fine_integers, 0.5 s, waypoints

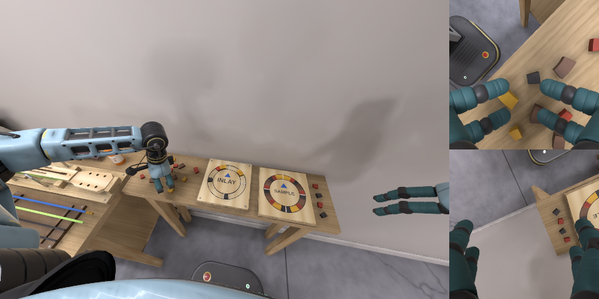R 294 -372 208, 0 1 -100, 42 91 1, 112, tips 19 -66 131, 19 66 131, -19 66 131, -19 -66 131. L 364 297 39, -15 16 -98, 72 70 0, 28, tips 18 22 109, 19 -22 109, -19 -22 109, -19 22 109. Base. Camera 129 14 545, 66 12 -75, 17 -98 0
29369,-37179,20813,6736,30685,100,11170,1857,-6590,13114,1857,6577,13118,-1857,6575,13119,-1857,-6574,13120,36377,29710,3858,-11442,-27040,-1298,2785,1849,2224,10881,1857,-2180,10934,-1857,-2207,10896,-1857,2183,10893,0,0,0

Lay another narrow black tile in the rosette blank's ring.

29419,-37213,20787,6735,30674,83,11170,1857,-6583,13117,1857,6567,13122,-1857,6567,13122,-1857,-6567,13122,34919,32549,2691,-8844,-27972,-985,2778,1850,2159,10912,1857,-2189,10944,-1857,-2155,10878,-1857,2152,10900,-10,-10,0
